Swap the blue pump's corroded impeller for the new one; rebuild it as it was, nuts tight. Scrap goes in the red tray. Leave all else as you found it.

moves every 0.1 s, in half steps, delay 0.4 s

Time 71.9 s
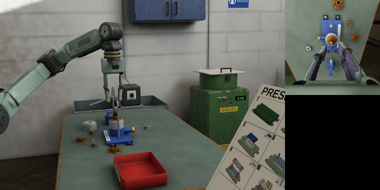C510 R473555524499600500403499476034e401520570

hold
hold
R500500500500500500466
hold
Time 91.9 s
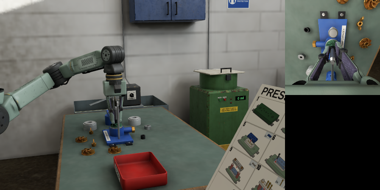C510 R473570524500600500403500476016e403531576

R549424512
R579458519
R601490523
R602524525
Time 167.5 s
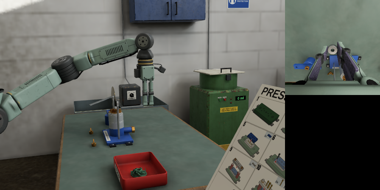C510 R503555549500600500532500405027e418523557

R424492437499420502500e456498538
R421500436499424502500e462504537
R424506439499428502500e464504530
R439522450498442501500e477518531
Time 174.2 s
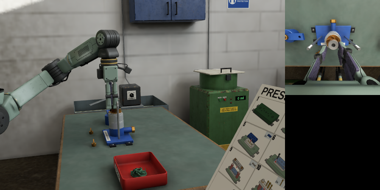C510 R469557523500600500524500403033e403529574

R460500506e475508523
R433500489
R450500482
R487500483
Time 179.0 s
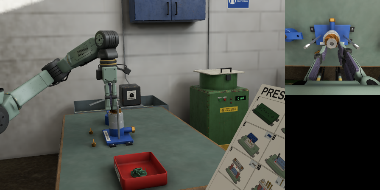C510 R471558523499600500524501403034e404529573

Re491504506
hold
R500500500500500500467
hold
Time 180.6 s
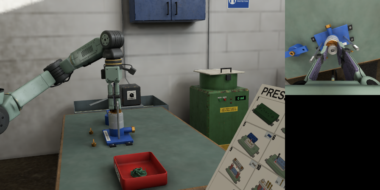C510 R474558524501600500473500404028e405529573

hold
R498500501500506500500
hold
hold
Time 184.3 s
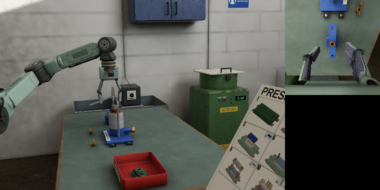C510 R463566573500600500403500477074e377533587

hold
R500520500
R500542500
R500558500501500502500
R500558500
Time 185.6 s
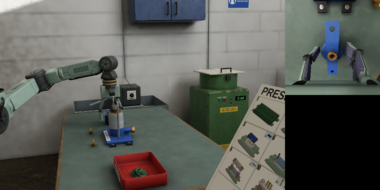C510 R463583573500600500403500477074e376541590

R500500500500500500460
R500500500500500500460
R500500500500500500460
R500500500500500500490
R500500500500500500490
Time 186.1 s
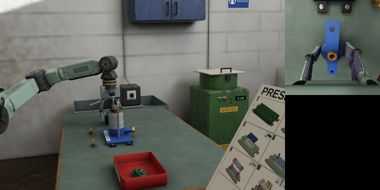C510 R463583573500600500403500477059e376541590

R500500500500500500490
hold
hold
hold
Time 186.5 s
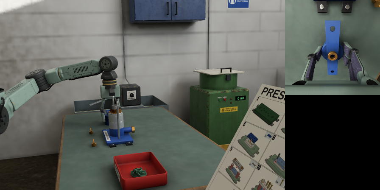C510 R463583573500600500403500477057e376541590

hold
R500470500
R500436500
R502402499
R499386498
R501378496
R501384489
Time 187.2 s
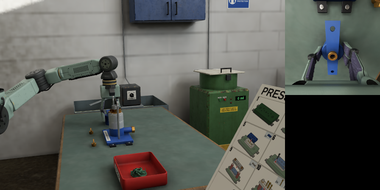C510 R463580573500600500403500477057e377538589

R508396467
R513414441
R519440413
R521470397
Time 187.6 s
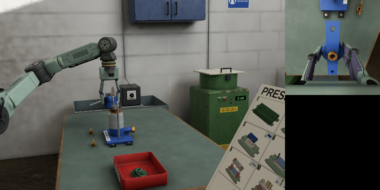C510 R463556573500600500403500477057e380526583

R524488393
R525494388
R523496391
R522502395
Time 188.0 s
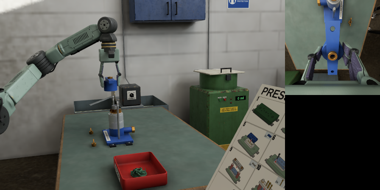C510 R466541558499600500403500477057e388518576

R517520415
R512542443
R506554474
R500552494e496518516
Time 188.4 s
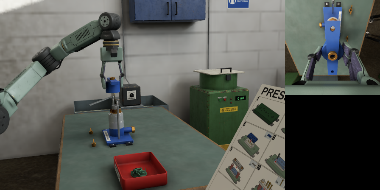C510 R471540535499600501403500477057e398515569

R499532502e493510512
Re495502505
hold
hold
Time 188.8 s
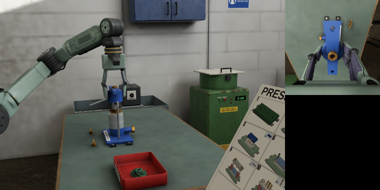C510 R473550524499600501403500477057e401518569

R500498500
R500502500
R500506500
R499506502
R498506501
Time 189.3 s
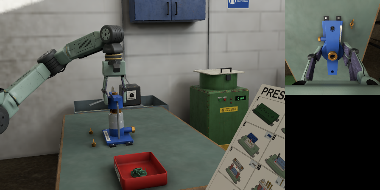C510 R473553524500600500403500477057e400519570

R500506500
R500506500
R500506500
R498504501
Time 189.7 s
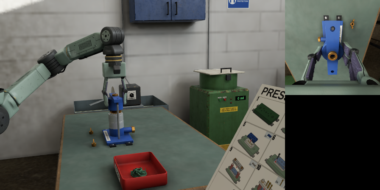C510 R473555524500600500403500477057e400519570

R498504501
R500506500
R499506498
R499504498
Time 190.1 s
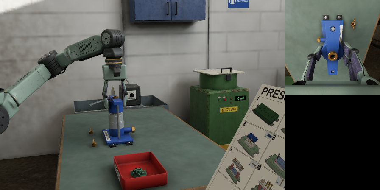C510 R474557524499600500403500477057e400520571

hold
hold
R500496500
hold
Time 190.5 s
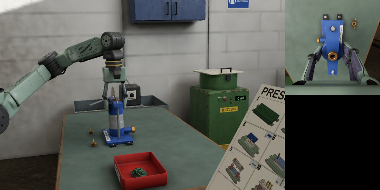C510 R473559524500600500403500477057e400521571

hold
hold
R500500500500500500515
hold
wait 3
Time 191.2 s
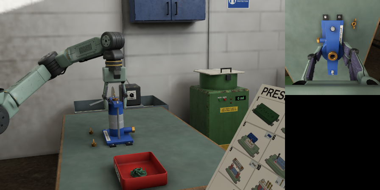C510 R473559524500600500403500477057e400521571

hold
R500492500
R500468500
R492446502499500498462
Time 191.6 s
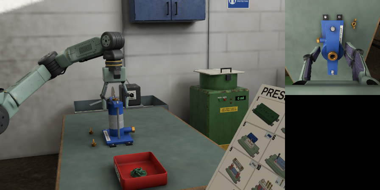C510 R473559524500600500403500477072e400521571

R478432510
R456440522500498500500
R430466535
R412496544
R410518544
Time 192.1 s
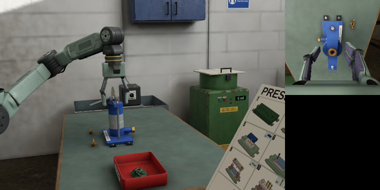C510 R472551524500600500403500477069e398517570

R417538540
R440566530
R463588518
R484602508
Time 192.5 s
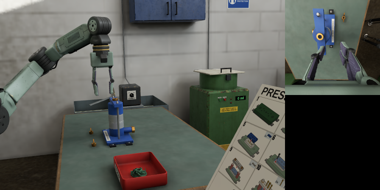C510 R457545532501600500403501476036e383518578

R496594501e490536519
R500578500
R498552501
R498526501
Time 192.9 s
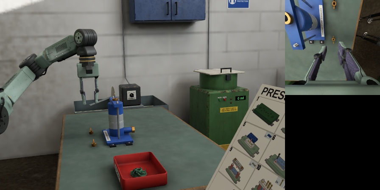C510 R446560538501600500403501476034e373528585

hold
hold
R500516500
R500534500
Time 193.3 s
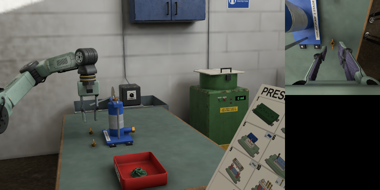C510 R445575538500600500403500476034e372532588

R500544500
R500544500
R500536500
R500524500
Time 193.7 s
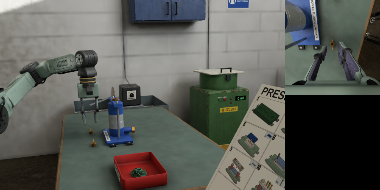C510 R445578538500600500403500476034e372534588

R502512499
hold
hold
R498498501500500500466
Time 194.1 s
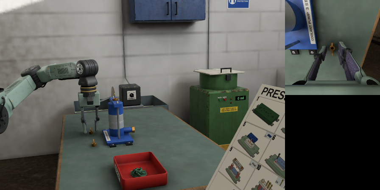C510 R445586538500600500403500476034e372537589

hold
R500500500
hold
hold
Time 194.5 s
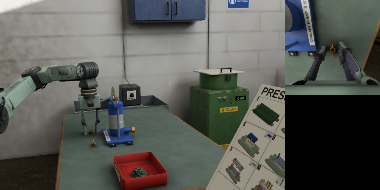C510 R446587538500600500403500476034e372538589

hold
hold
hold
hold
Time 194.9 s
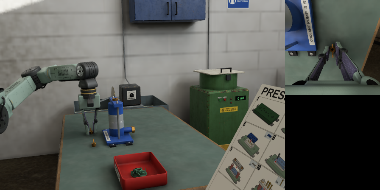C510 R445587538500600500403500476015e372538589

hold
R500474500
R500444500
R499418498
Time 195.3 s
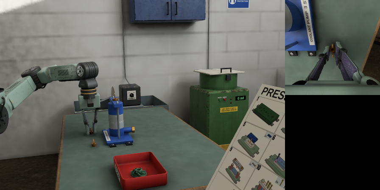C510 R445587538500600500403500476015e372538589

R500406500
R500396500
R502394499
R504396499
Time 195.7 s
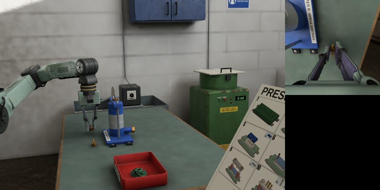C510 R445579538500600500403500476015e372533588

R511400501501498502500
R529418501501490502500
R548444500500480500500
R566468501502470499500
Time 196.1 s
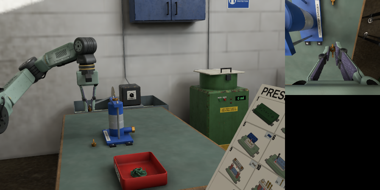C510 R446557538500600500403500476015e374524583

R577486503501466498500e556484469
R579498502501464498500e564504477
R573508502499468498500
R548528502499480498500
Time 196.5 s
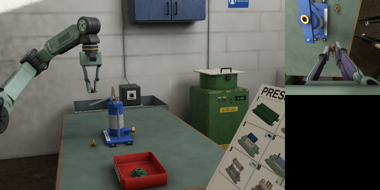C510 R453542538499600500406499466015e382515576

R523542502
R506532500
R500510500
hold
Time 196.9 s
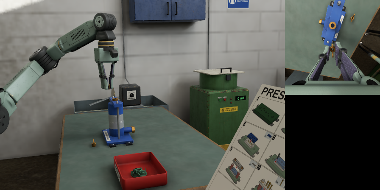C510 R468542538499600499416499445015e393516572

hold
hold
R501506502
R501510502
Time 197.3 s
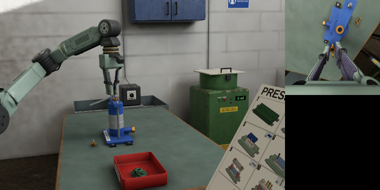C510 R470547538500600500417500444015e393518573

R500512500
R500510500
hold
R500508500
R500500500
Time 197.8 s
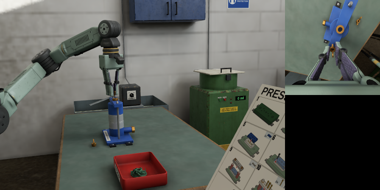C510 R470548538500600500417500444015e393518574

hold
hold
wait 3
R500502500501544502500
R500502500501590502500
